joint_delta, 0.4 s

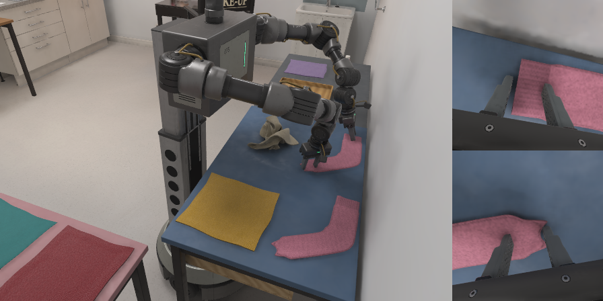R joints 82 -12 -117 73 -56 8 43, 445 91 835, -13 15 -98, -72 -69 -1, 44. L joints 79 54 -113 96 -42 -26 -46, 555 414 836, 39 5 -92, 14 -99 0, 43. Torso joints 795. Base. Camera 637 -1005 1668, -38 71 -59, 88 48 2

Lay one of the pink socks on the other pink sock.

R498493498481499513492490 L501493501497489506508460 T498 B500500500
